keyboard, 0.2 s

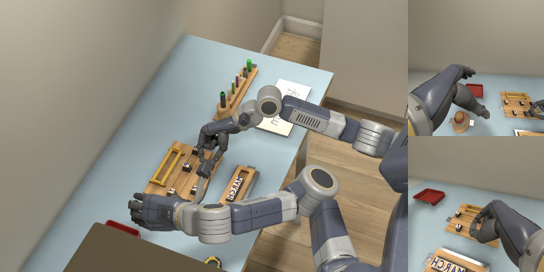R -83 1456 1132, -31 82 -49, -90 -8 42, 5, tips 15 31 124, 16 59 126, 7 44 67, -10 41 59, -21 40 54. L -173 1254 861, -6 77 64, 99 13 -6, 96, tips 15 12 123, 21 -106 124, 4 -106 125, -13 -107 122, -28 -104 102. Camera 1545, -5 77 64, 100 6 0

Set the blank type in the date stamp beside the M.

R> d46 s3 i1 j2 x5 middle 0 0 -2 ring 0 0 -2 little 0 1 -1
